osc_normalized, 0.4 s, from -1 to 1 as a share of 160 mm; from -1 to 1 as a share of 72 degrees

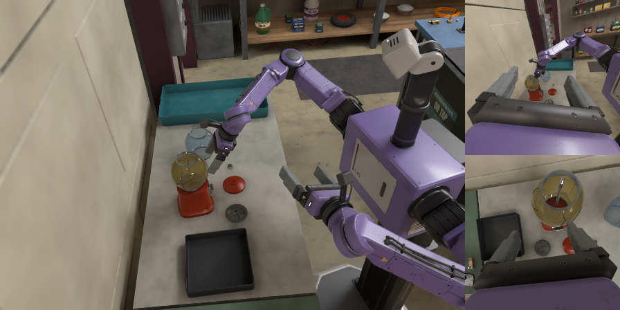R 549 -335 279, 51 -10 -86, -20 -98 0, 94. L 412 78 559, 7 -99 -7, -92 -4 -38, 94. Base. Camera 735 632 1222, -19 -70 -69, -95 32 -6

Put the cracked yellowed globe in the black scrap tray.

[0.326, -0.281, 0.206, -0.004, -0.008, -0.031, -1.00, 0.000, 0.000, 0.000, 0.000, 0.000, 0.000, -1.00, 0.000, 0.000, 0.000]
